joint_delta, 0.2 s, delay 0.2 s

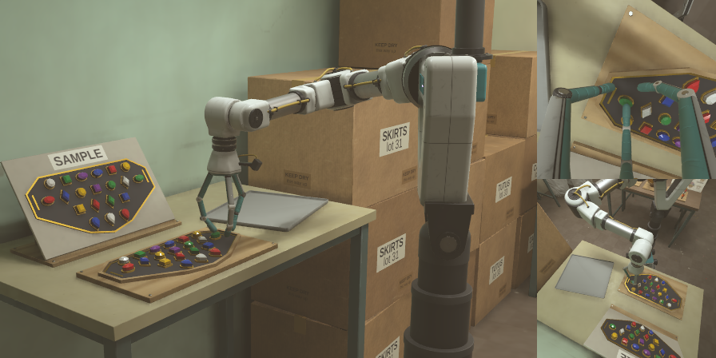R joints 73 59 -85 118 76 -85 1, 511 -264 41, 2 0 -100, 53 85 1, 42, tips 0 -30 199, 25 14 199, -20 12 198. Torso joints 387. Base. Camera 156 1377 569, 14 -96 -23, -99 -15 0

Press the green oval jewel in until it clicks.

R540496532538557441535560t500472500i525515500m468518501 B500500500
